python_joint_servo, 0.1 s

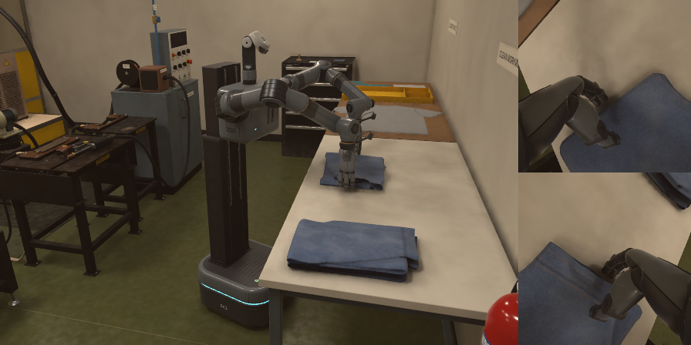R joints 107 39 -109 98 106 -63 142, 563 -4 869, -17 50 -85, 28 -80 -53, 69, tips 17 4 123, 27 89 125, 6 89 125, -16 89 121. L joints 72 97 -87 111 -86 72 -42, 455 311 867, 18 -50 -85, 27 -80 53, 69, tips 16 -4 124, 27 -89 125, 6 -89 125, -16 -89 121. Torso joints 593. Base. Camera 1234 -1625 1590, -53 76 -37, 82 57 -2
right.servo_j([1.859, 0.680, -1.910, 1.707, 1.853, -1.092, 2.477])
right.gripper.move(0.069)
right.move_thumb(0.017, 0.004, 0.123)
right.move_index(0.027, 0.089, 0.125)
right.move_middle(0.006, 0.089, 0.125)
right.move_ring(-0.016, 0.089, 0.121)
left.servo_j([1.257, 1.700, -1.520, 1.942, -1.508, 1.257, -0.741])
left.gripper.move(0.069)
left.move_thumb(0.016, -0.004, 0.124)
left.move_index(0.027, -0.089, 0.125)
left.move_middle(0.006, -0.089, 0.125)
left.move_ring(-0.016, -0.089, 0.121)
torso.move(0.593)
base.move(0.000, 0.000, 0.000)

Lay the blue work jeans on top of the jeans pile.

right.servo_j([1.852, 0.676, -1.914, 1.708, 1.845, -1.085, 2.483])
left.servo_j([1.252, 1.693, -1.522, 1.940, -1.514, 1.250, -0.736])
left.move_thumb(0.016, -0.005, 0.124)
